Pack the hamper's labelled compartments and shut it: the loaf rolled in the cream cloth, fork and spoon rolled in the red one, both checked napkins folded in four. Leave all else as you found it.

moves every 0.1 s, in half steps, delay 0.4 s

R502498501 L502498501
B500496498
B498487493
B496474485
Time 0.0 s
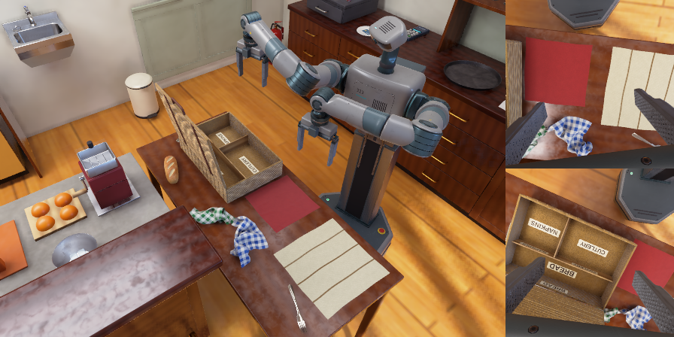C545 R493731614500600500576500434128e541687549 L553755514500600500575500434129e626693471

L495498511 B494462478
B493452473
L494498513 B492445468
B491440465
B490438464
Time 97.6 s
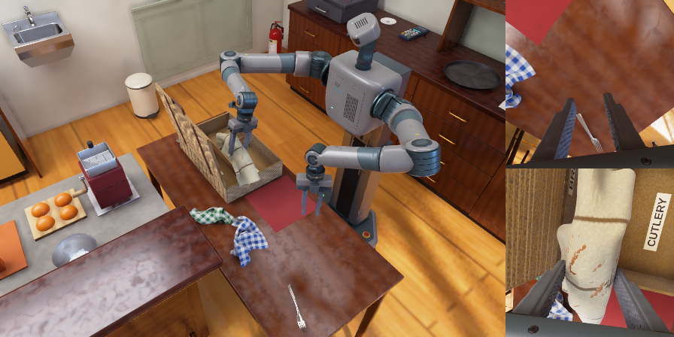C545 R475792563481597488580523555068e468730654 L548793474498598479599500490042e624699455

hold
B500499500
B500494500
B500482500
B500467500
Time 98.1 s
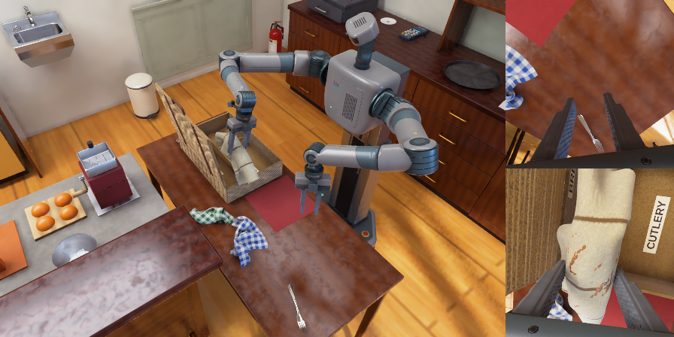C545 R474792564481597488580523555068e467730655 L547793475498598479599500490042e623699457

B500454501
B499445500
B499442500
B500443500
B500450500
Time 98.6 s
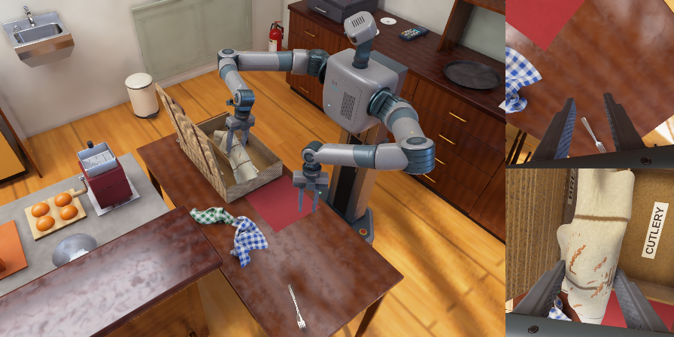C545 R471792569481597488580523555068e463730661 L544794479498598480600501490042e619699463

B500460500
R506496495500500500500 B500473500
B500487500
hold
hold
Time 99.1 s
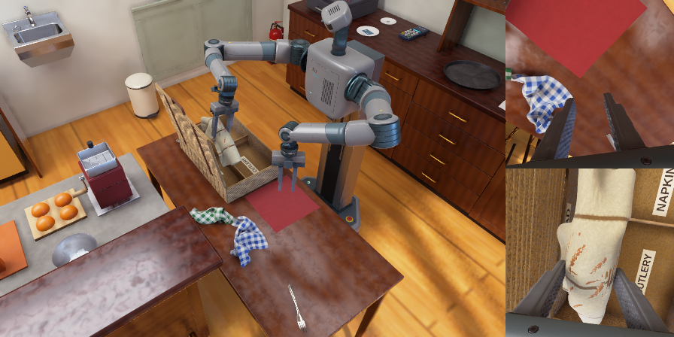C545 R454792594481597487580523555068e446730686 L527793505498598479599500490042e602699488

hold
hold
hold
hold
hold
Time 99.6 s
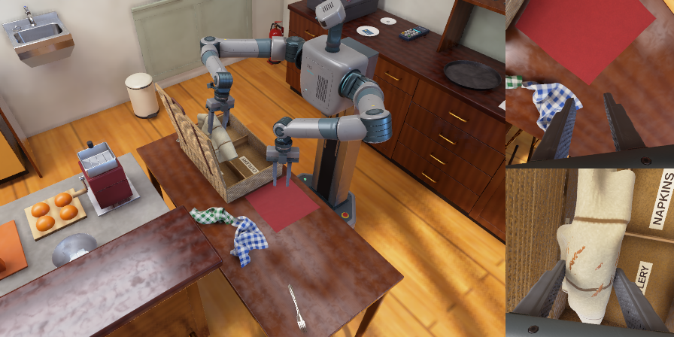C545 R449792600481597487580523555068e442730692 L522793511498598479600500490042e598700494

hold
hold
hold
hold
hold
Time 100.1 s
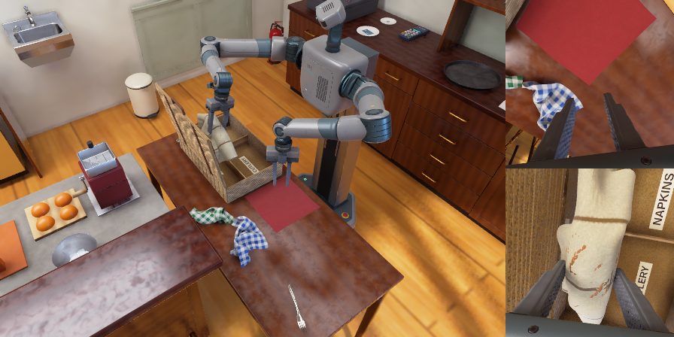C545 R448792601481597487580523555068e442730692 L522793512498598479599500490042e598699494

R494506498
R487518491
R477532487501500498500
R473544483
R471550482501500498500
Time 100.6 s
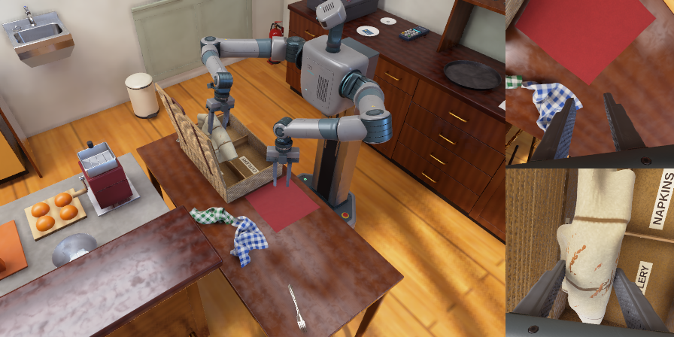C545 R449792601481597487580523555068e442730692 L522793512498598479599500490042e598699494

R473556483501500498500
R477558487
R484560489
R490564493500500500500
R492564494
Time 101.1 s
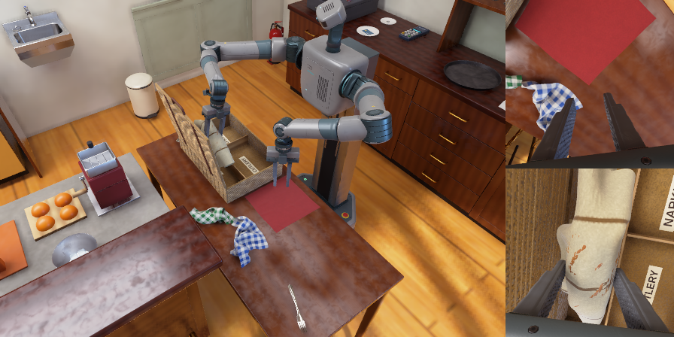C545 R443800597483598488581521555068e442734690 L522793512498598479600500490042e598699494

R495566497
R496566499e503530492
R498566499e503530495
R498564499
R500566500
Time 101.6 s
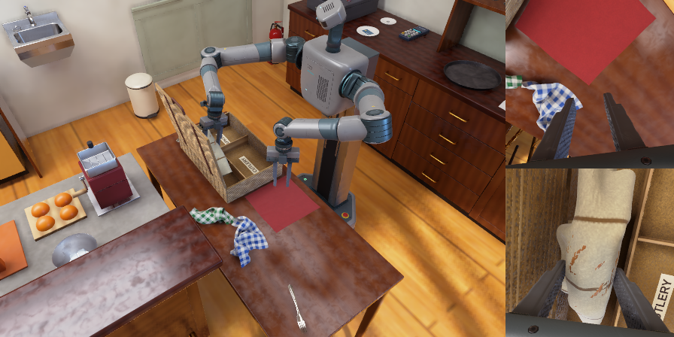C545 R440814595483598489581520556068e442742687 L522793512498598479599500490042e598699494

R498564499
R499554502
R500538500
R501522503
hold
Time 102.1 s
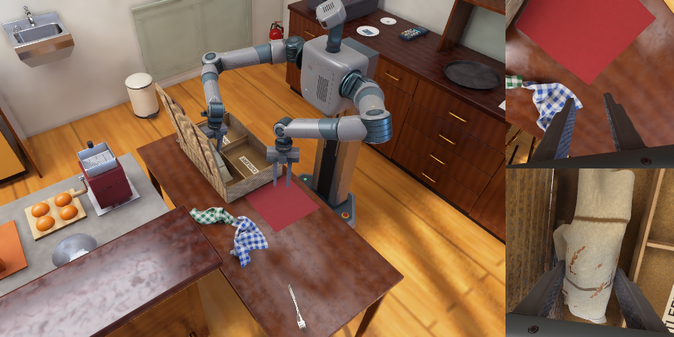C545 R439829594483598489581520556068e443749686 L522793512498598479600500490042e598699494

hold
R502498501
hold
hold
hold
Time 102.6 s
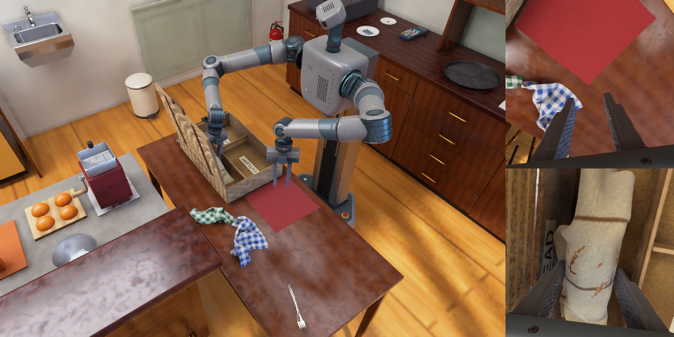C545 R439836594483598489581520556068e444754685 L522793512498598479600500490042e598699494

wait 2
R502502501
R502506501
R502510501
R502512501
R502512501
R502512501
R501512503
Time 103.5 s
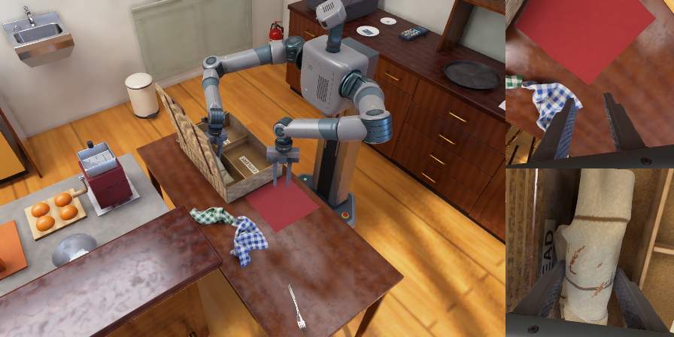C545 R439837594483598489581520556068e444754685 L522793512498598479599500490042e598699494

R501512503
R501512503
R502512501
R502512501
R502512501
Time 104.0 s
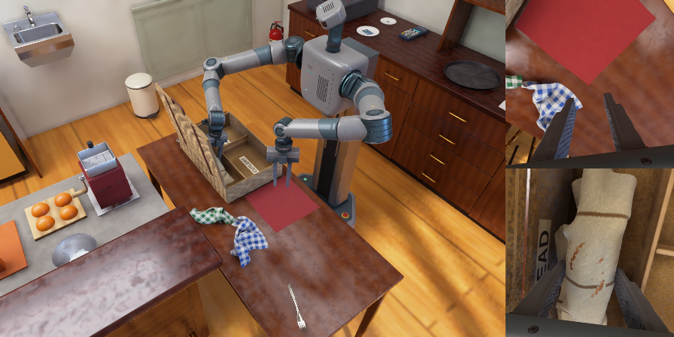C545 R439840594483598489581520556068e444756685 L522793512498598479599500490042e598699494

R503512502
R503512502
R503512502
R502510501
hold
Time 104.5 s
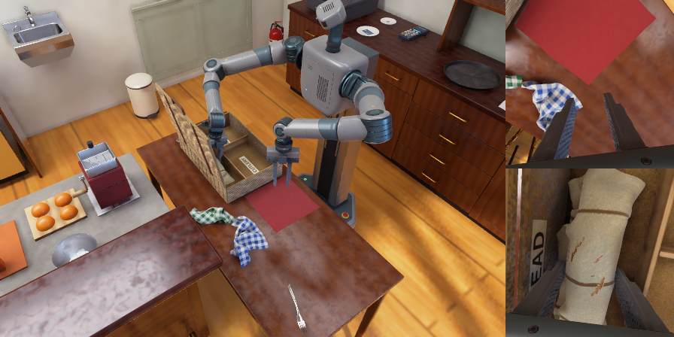C545 R438843594483598489581520555068e445758685 L522793512498598479599500490042e598699494

hold
hold
R502498501500500500510
hold
hold
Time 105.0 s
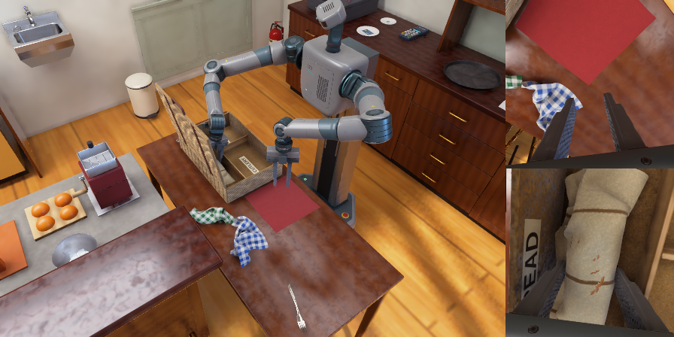C545 R439846594483598489581520556068e445759685 L522793512498598479599500490042e598699494

hold
hold
hold
R501486503
R501472503
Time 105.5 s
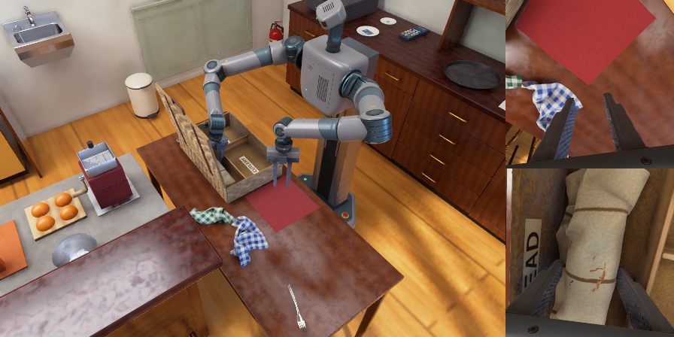C545 R439846594483598489581520556078e445759684 L522793512498598479600500490042e598699494

R503452502
R505438503
R507430505e492462504
R505428506e492460504
R509430508e493460507
R511430512
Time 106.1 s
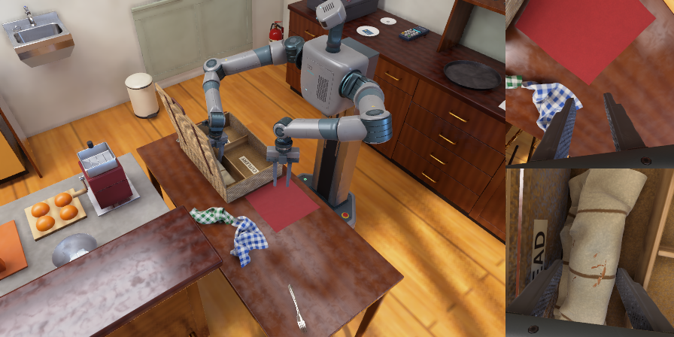C545 R439841594483598489581520556078e445758685 L522793512498598479599500490042e598699494

R514430515501504498500
R513430516502508494500
R511432520504514491500
R509432523505520489500
R507434529506522487500
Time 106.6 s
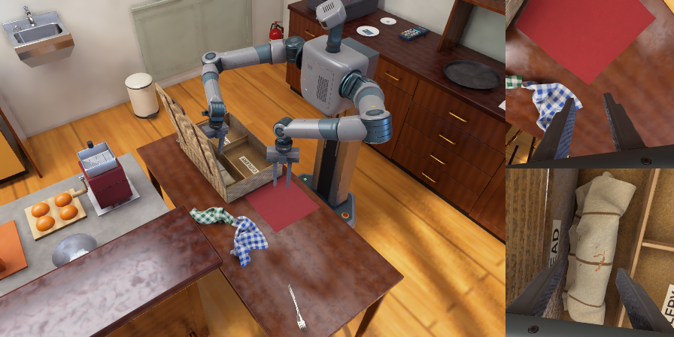C545 R440826596483598489581520555078e443749687 L522793512498598480600500490042e598700494

R505434535506524487500
R503438538506524487500
R500438542506524487500
R498442545506524487500e499466523
R498444545506522487500
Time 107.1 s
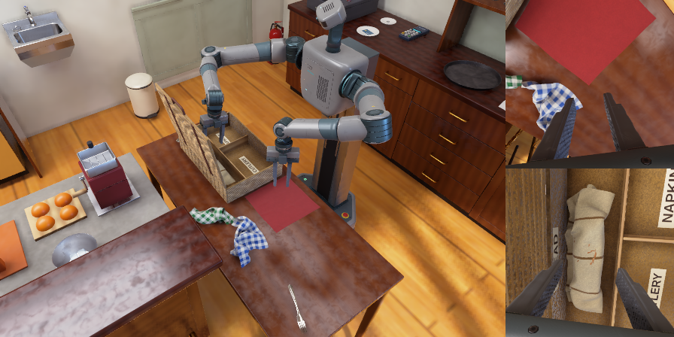C545 R442812600489599493588513545078e442742689 L522793512498598480600500490042e598699494

R498454538504518491500
R497464529503514492500
R499480519
R500490510
hold
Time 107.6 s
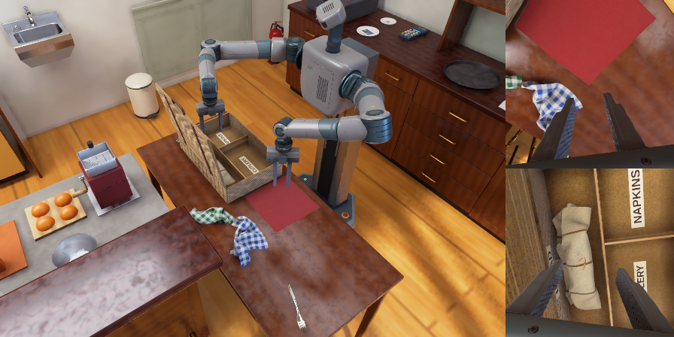C545 R442799609497600499595503530078e442735695 L522793512498598479599500490042e598700494

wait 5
R503498499
hold
hold
hold
R493500514500508500497
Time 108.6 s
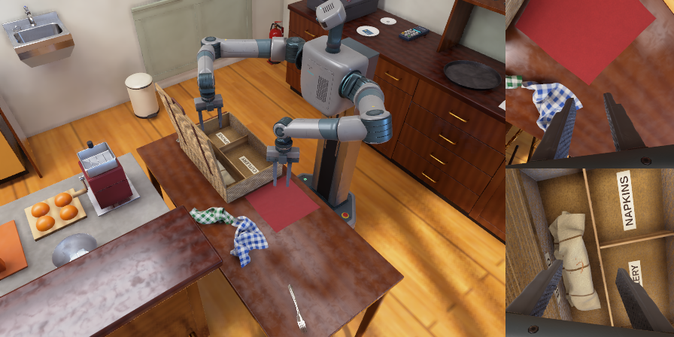C545 R441796612500600500597500525078e442733697 L522793512498598479599500490042e598700494

R482500529500516500496
R469500549500528500497
R461500560500534500500
R456502567500538500497
R456504567500540500500
R456506564502540501497
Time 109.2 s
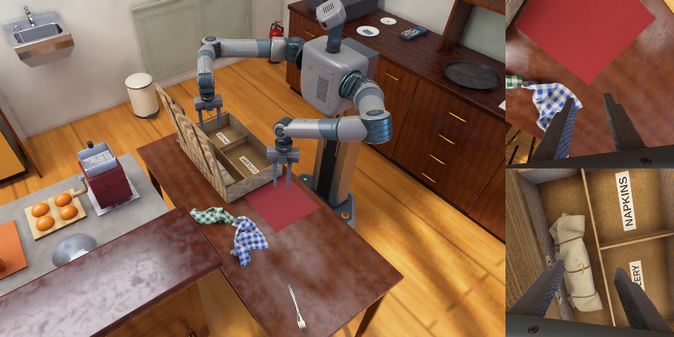C545 R440796613500600500598500522074e442733699 L522793512498598480599500490042e598700494

R456506564502540501500
R457506563500540500497e508498545
R458508561500540500500
R459510559500540500497
R460512558502540501500
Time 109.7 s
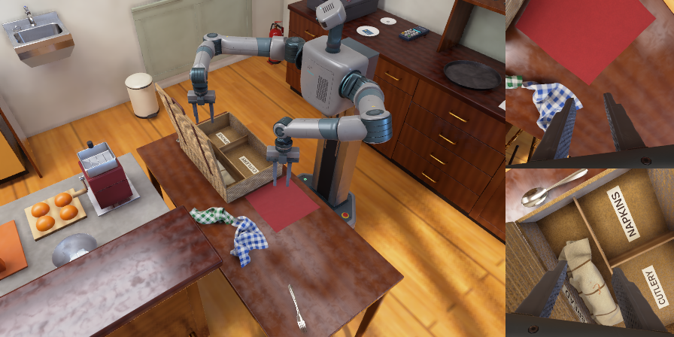C545 R431797627500600500600500494066e444734711 L522793512498598479599500490042e598700494

R459512556500542500497
R460514555500542500500
R459520556500540500497
R457528558501540503500
R455538559501540503497
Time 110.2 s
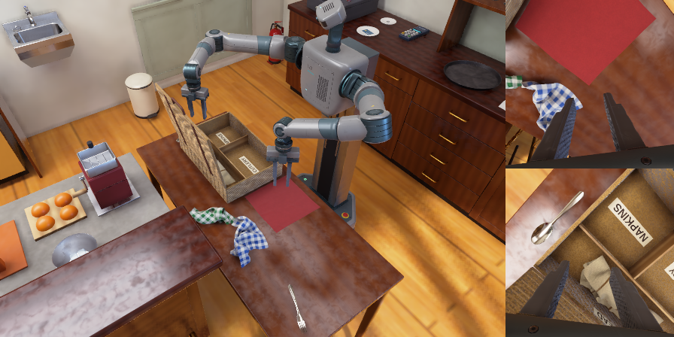C545 R421800639500600500594500465060e446735721 L522793512498598479600500490042e598700494

R455546559502540501500
R459558552500540500497
R465564544500538500500e505518511
R476572532499534502497
R488574518501528503500
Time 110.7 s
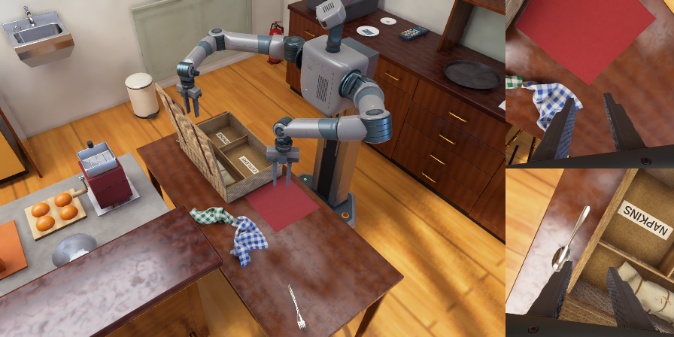C545 R412805652500600500579500438051e448737729 L522793512498598479599500490042e598700494

R497582508501518503497
R502588501500510500500
R503592499500506500497
R503590499
R503574499499502502497
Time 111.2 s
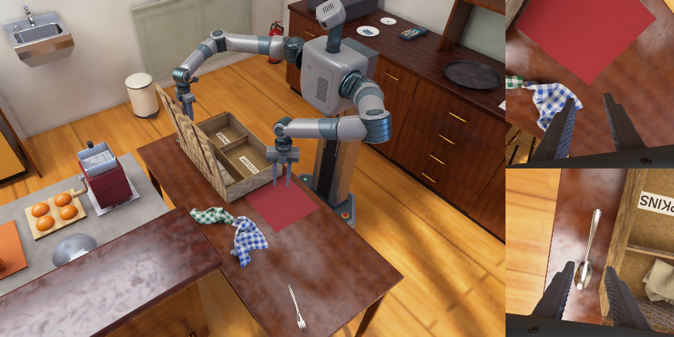C545 R404819660500600500560500420045e450742732 L522793512498598479599500490042e598700494

R503554499
R503530499499500502497
hold
hold
hold
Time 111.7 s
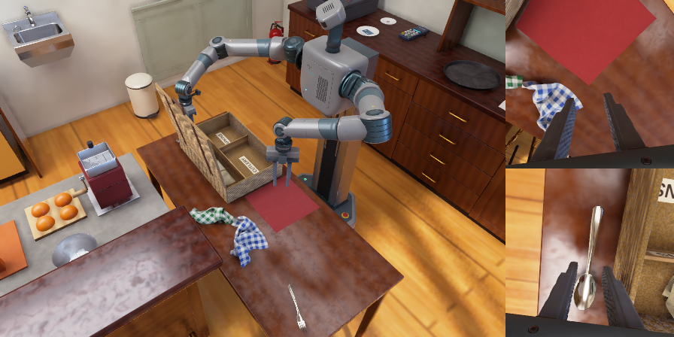C545 R404838660501600500555500417036e450750730 L522793512498598479599500490042e598700494

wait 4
R503496499
hold
hold
R503504499
R503510499
R502518501
R500524500500500500497e495508482
R500528500
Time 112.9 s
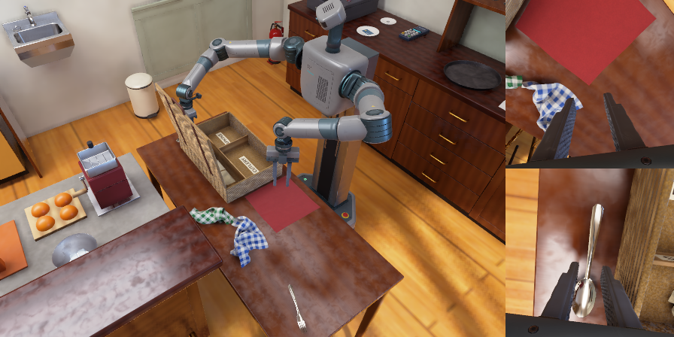C545 R404842660500600500555500417033e450752729 L522793512498598479600500490042e598700494

R498528499
R500524500
R500516500
R502508501
R502502501
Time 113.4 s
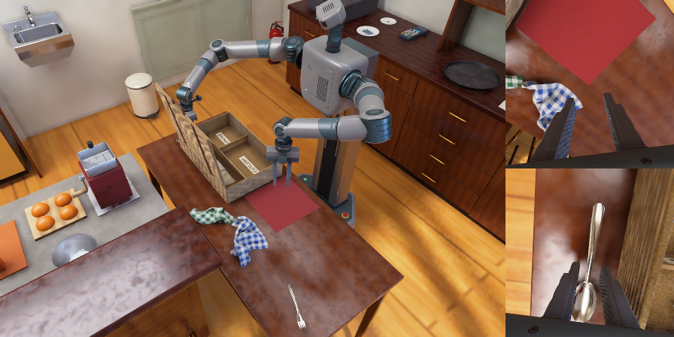C545 R404847660500600500555500417030e450753728 L522793512498598479600500490042e598700494

hold
hold
R503498499502500501493
hold
hold
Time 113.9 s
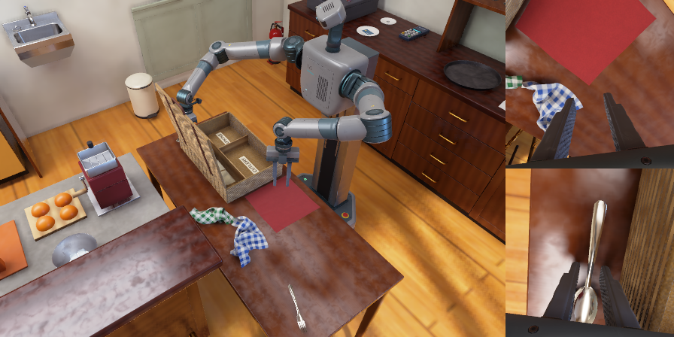C545 R404850660500600500555500417030e450755727 L522793512498598479599500490042e598700494

R502496501500500500493
hold
hold
hold
R503498499500500500494
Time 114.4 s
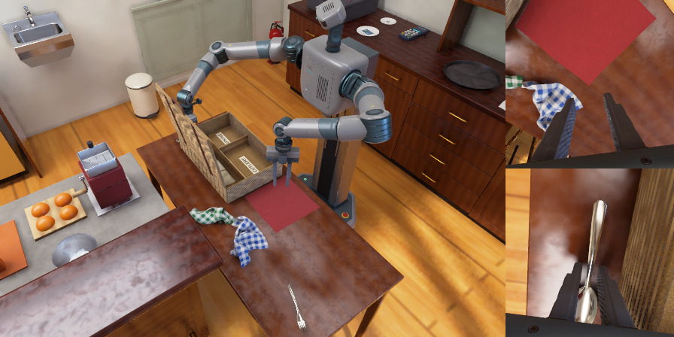C545 R404851660500600500555500417015e450755727 L522793512498598479600500490042e598700494

hold
R503498499500500500497
hold
R502498501500500500497
hold
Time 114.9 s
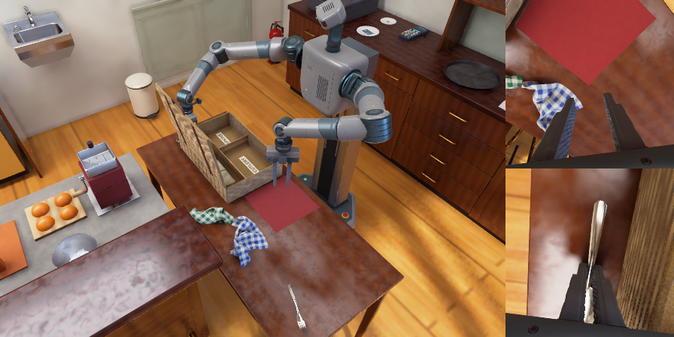C545 R404850660500600500555500417010e450755727 L522793512498598479600500490042e598700494

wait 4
R501480503
R501460506
R502432508
R506414512
R508402513
R514400515500496500500e503456524
R520402516500490500500
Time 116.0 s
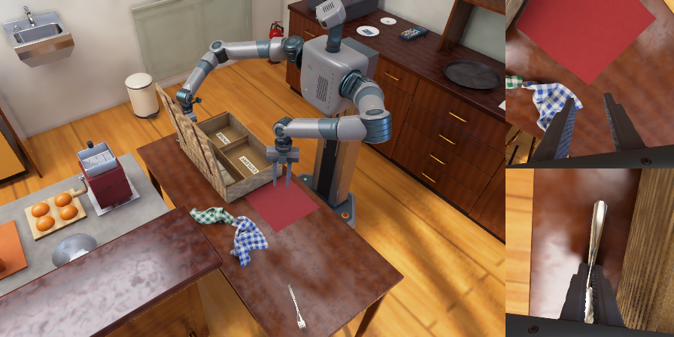C545 R403848661500600500555500417009e450754727 L522793512498598479599500490042e598700494

R526404518500486500500
R534408521500482500500
R538410522500482500500
R542418524501476498500
R545428523501472498500
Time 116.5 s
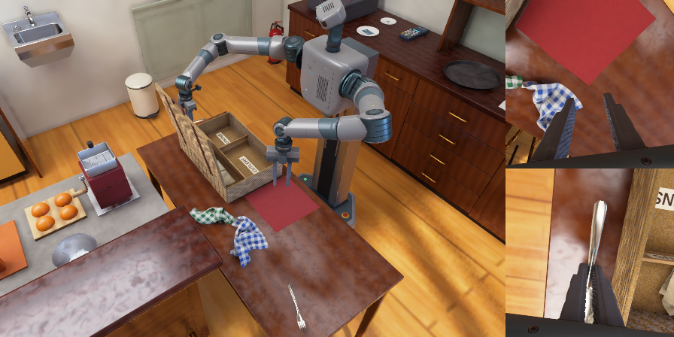C545 R405829663500600500557500418009e451745734 L522793512498598479600500490042e598699494

R543448515501466498500
R542464502500462500500
R546478490500458500500
R549482478500458500500
R557484467501458498500e492492487
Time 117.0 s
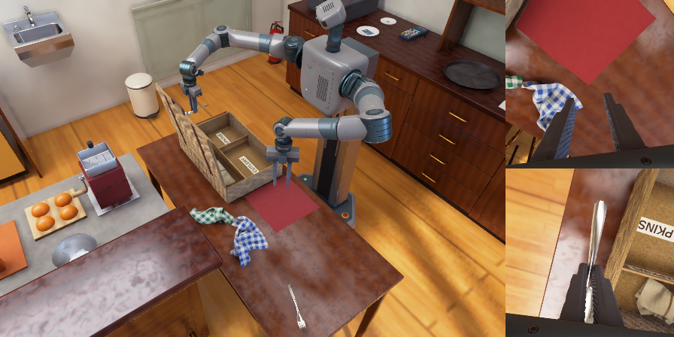C545 R413811668500600500569500428009e455739743 L522793512498598479600500490042e598700494

R561486457501458498500e488492479
R566488446501458498500
R568490437498458499500
R569492431498460499500
R570492427498462499500
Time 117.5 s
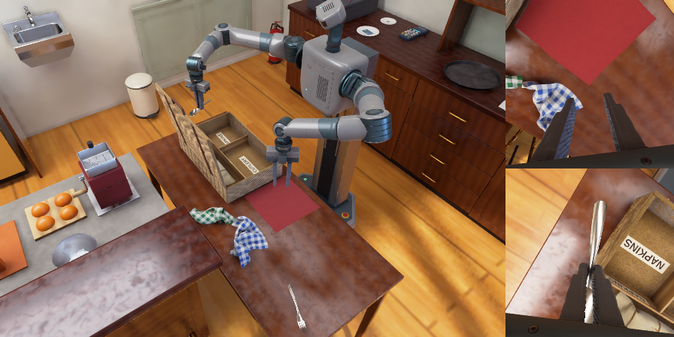C545 R422806666499600500587501451009e456737745 L522793512498598479600500490042e598700494

R567494425500464500500
R563494427500466500500
R553496437500472500500e477500435
R540498452500480500500e482498451
R525498471e489494470
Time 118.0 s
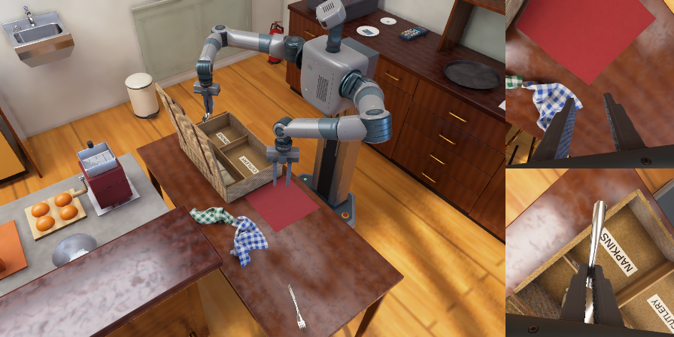C545 R436804653500600500598500480009e451737736 L522793512498598479600500490042e598700494

Re494498484
R504496498498498499500
hold
hold
hold
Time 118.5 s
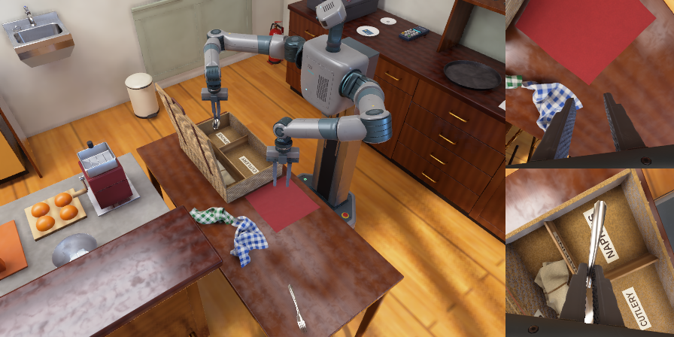C545 R446804640499600500600501499009e447737725 L522793512498598479599500490042e597699494

B500503500
B500512500
B500526499
B500539499
B499550499
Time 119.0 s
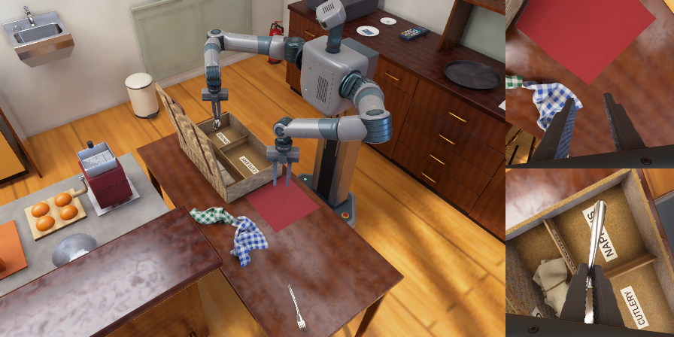C545 R446803640500600500600500500009e447737725 L522793512498598479599500490042e598700494

B499557500
B500561499
B500561499
B499559499
B499553499
